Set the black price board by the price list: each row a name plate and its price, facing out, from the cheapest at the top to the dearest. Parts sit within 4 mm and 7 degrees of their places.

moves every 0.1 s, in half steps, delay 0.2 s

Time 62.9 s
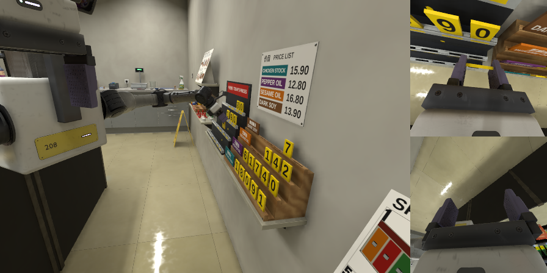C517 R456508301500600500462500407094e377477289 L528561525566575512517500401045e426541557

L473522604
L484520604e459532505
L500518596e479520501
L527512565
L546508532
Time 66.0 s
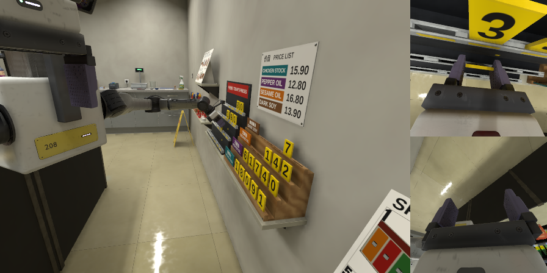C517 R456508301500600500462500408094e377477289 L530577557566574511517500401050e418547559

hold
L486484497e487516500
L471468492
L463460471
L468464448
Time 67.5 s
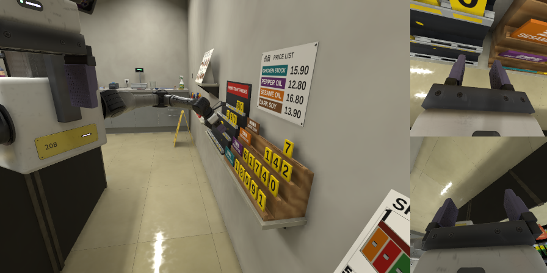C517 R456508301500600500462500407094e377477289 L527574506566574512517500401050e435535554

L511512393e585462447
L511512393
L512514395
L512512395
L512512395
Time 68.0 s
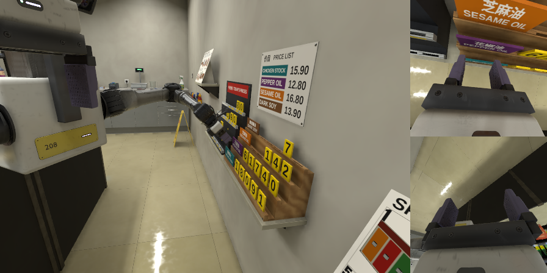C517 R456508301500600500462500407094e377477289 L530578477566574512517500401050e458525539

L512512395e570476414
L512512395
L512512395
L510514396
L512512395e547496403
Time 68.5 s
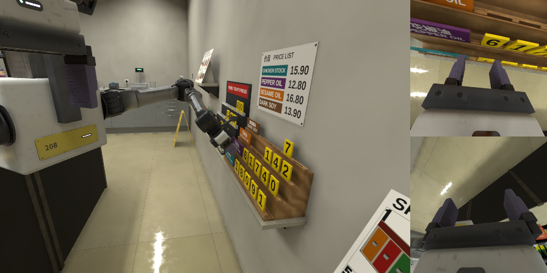C517 R456508301500600500462500407094e377478289 L534581449566574512517500402050e476520516

L512512395e541498403
L512512395e535502399
L512514395e528508400
L511514398e522512400
L510514408e516514411
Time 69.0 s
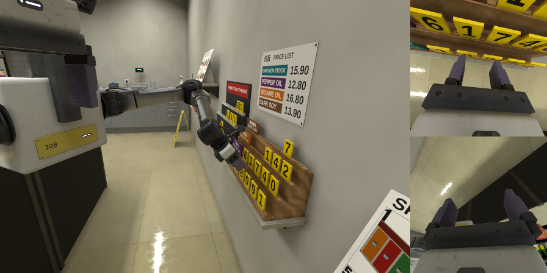C517 R456508301500600500462500408094e377477289 L537585420566575512517500401050e487521488

L512514423e510518424
L516516447e505516445
L517518470e503514463
L511512489
hold
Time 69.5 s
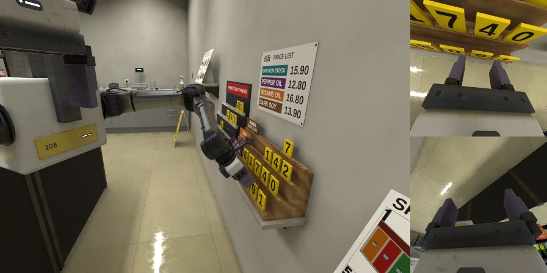C517 R456508301500600500462500407094e377477289 L541589402566574512517500402050e489525470

L500500500
hold
hold
L513512501
L526526505
L526528505
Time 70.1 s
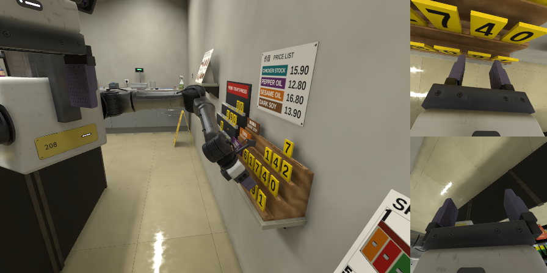C517 R456508301500600500462500408094e377477289 L542591402566574511517500401050e489526469

L518522504
L513514501
L509510501
hold
hold
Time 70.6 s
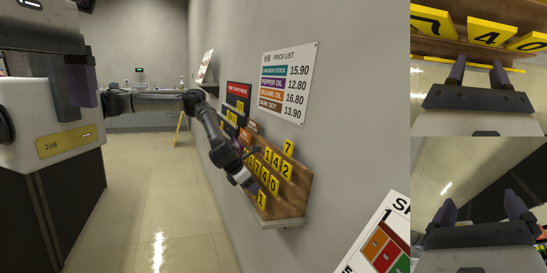C517 R456508301500600500462500408094e377477289 L547596403566574511517500401050e490530468

L500500500500500500488
hold
hold
hold
hold
hold
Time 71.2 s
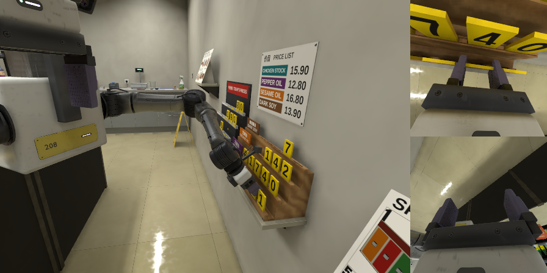C517 R456508301500600500462500407094e377477289 L547596403566574511517500401045e490530468

L500498500
L500490500500500500490
L500482500
L501474502
L501472502
L500482500
hold
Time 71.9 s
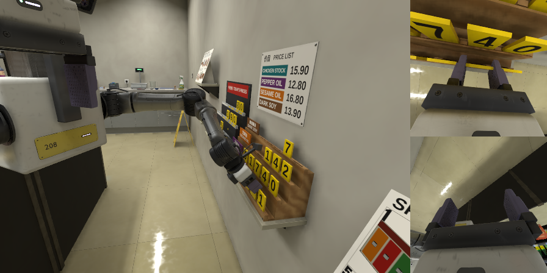C517 R456508301500600500462500407094e377477289 L547592403566574511517500401045e490528469

hold
L486486497e499486503
L471474498e497472510
L454472515
L446478538
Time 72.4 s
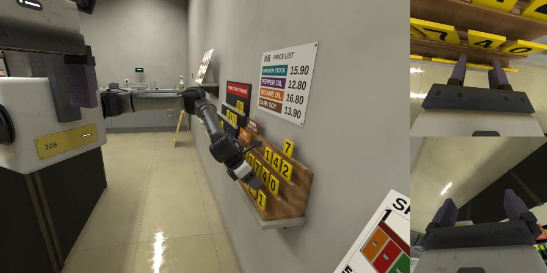C517 R456508301500600500462500408094e377477289 L545588402566574511517500401045e489525470

L456482570
L477484596e485480596
L488486609e478482605
L490486609e472490602
L490486609e465494605
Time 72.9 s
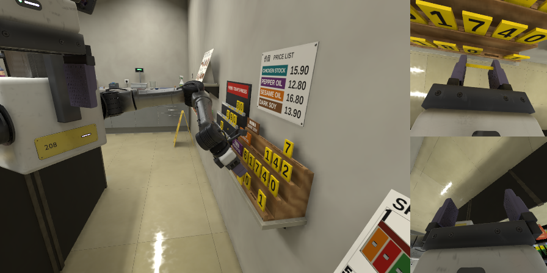C517 R456508301500600500462500407094e377477289 L535583419566574511517500401045e486519491

L490486609e459498601
L490486609e452504604
L489484607e446508600
L489486607e440510595
L489486607e434514591
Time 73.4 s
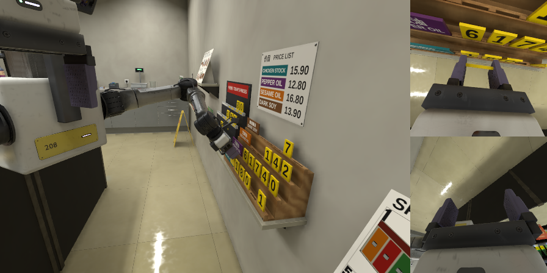C517 R456508301500600500462500407094e377477289 L532579448566574511517500401045e474519519

L490486609e425518590
L492484608e422524583
L489486607
L489484607
L489486607
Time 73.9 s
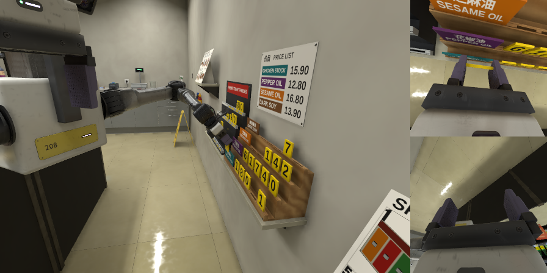C517 R456508301500600500462500407094e377477289 L529575478566575511517500401045e454525542

L489484607
L489486607
L492486608
L490486609e425546528
L492484608
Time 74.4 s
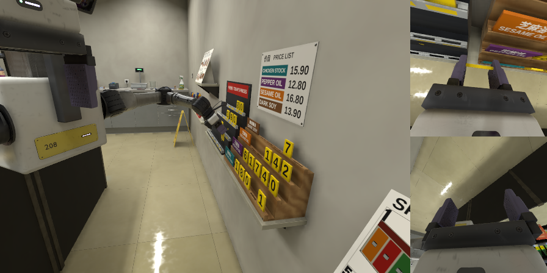C517 R456508301500600500462500407094e377477289 L526571507566575511517500401045e432536555

L500486603
L516488594
L537494565
L551500532
L538512509
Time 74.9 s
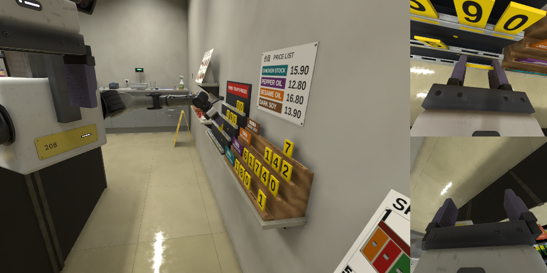C517 R456508301500600500462500407094e377477289 L527568534566575511517500401045e422542559

L515520501
L502516499
hold
hold
L500500500
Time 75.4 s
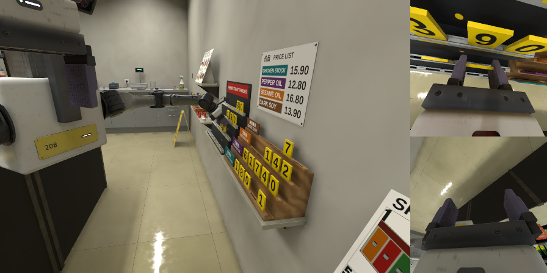C517 R456508301500600500462500407094e377477289 L533571536566574511517500401045e426539558

hold
hold
L500510500
L502520499
L500524500
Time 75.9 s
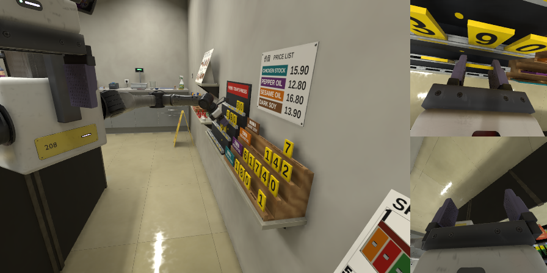C517 R456508301500600500462500407094e377477289 L533571536566574511517500401045e426540558

L500522500e502506499
L500520500e502506499
L500516500e502502499
L500508500
hold
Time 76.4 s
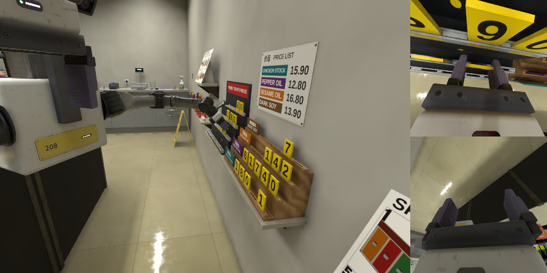C517 R456508301500600500462500408094e377478289 L533577536566574511517500401045e426540558

hold
L500502500500500500510
L500502500500500500505
hold
hold
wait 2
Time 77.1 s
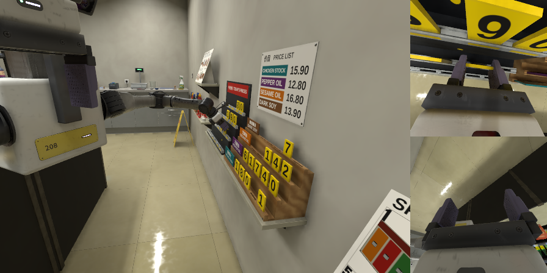C517 R456508301500600500462500407094e377478289 L533577536566574511517500401052e426540558

hold
hold
hold
hold
L486482497
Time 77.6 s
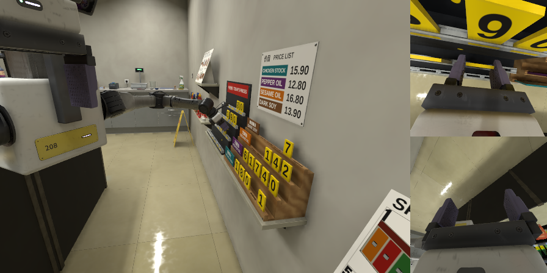C517 R456508301500600500462500408094e377478289 L533578536566574511517500401050e426540558

L471466492
L465458470
L472460442
L492476416
L511496400
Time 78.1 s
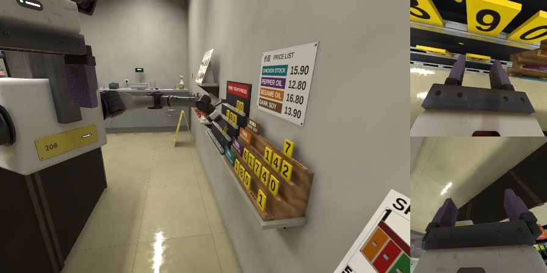C517 R456508301500600500462500407094e377478289 L528570532566574511517500401050e423541558

L519504392
L519506390
L519506390e578458462
L519504392e579454453
L521504392e582454446
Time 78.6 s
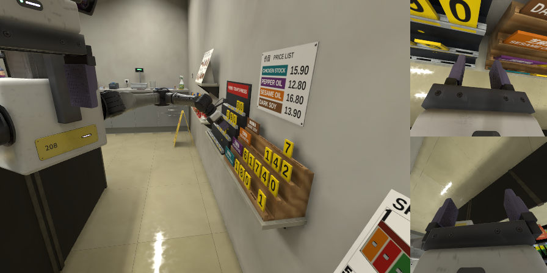C517 R456508301500600500462500407094e377477289 L531569504566574512517500401050e441532551

L519504392e581454437
L517504391
L519502390
L519504390
L519504392
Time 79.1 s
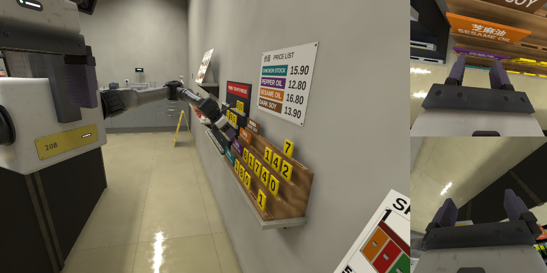C517 R456508301500600500462500407094e377477289 L536571475566574512517500401050e462520534

L519504392e562478410
L517506393e556480406
L519504390e551488404
L519504390e545492399
L519504390e538492398
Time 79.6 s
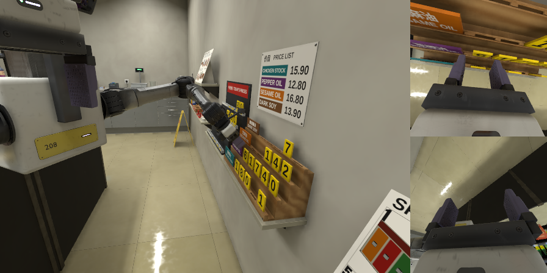C517 R456508301500600500462500408094e377477289 L541572446566574512517500401050e479516509

L517506393
L517502393
L517504393
L519504392e515508392
L518504395e508510392
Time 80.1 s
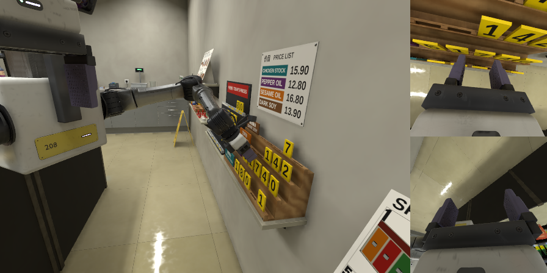C517 R456508301500600500462500408094e377477289 L546573416566574512517500401050e487516481

L517506404e502516403
L517510421e499522417
L520512445e496516438
L520514469e497516458
L513510489
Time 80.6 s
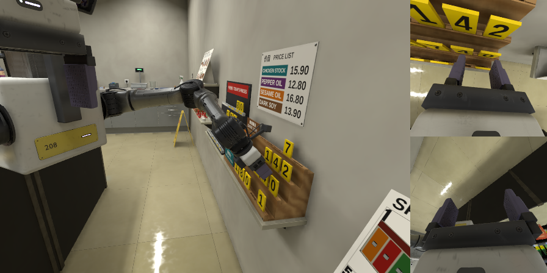C517 R456508301500600500462500408094e377477289 L551575391566575512517500401050e488520456

L504504499
L501500502
hold
hold
L513514501
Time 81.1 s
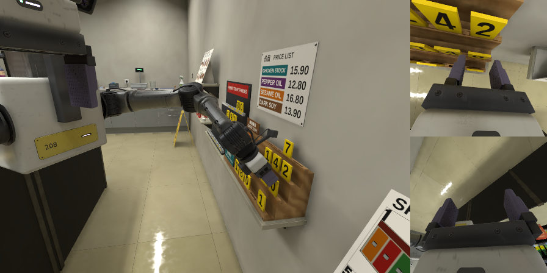C517 R456508301500600500462500407094e377477289 L553577388566574511517500401050e488522454

L525526503
L526528505
L518522504
L511514502
L506510500
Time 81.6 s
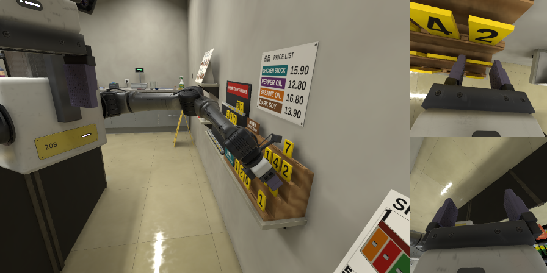C517 R456508301500600500462500408094e377477289 L558582389566574511517500401050e488526452

hold
hold
L501498502499500498488
hold
L500500500
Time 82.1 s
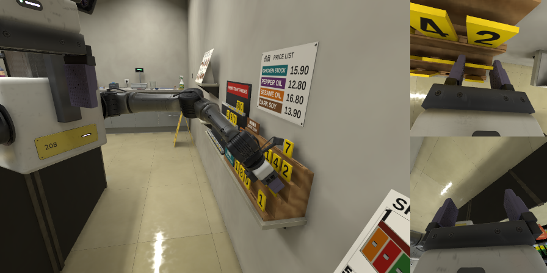C517 R456508301500600500462500408094e377477289 L559583389566574511517500401050e488527452

hold
hold
hold
L500498500
L500492500500500500490
L500482500
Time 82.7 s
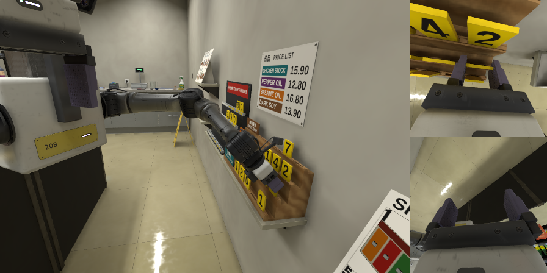C517 R456508301500600500462500407094e377477289 L559583389566574511517500401045e488527452

L500474500
L500472500
L500482500
hold
hold
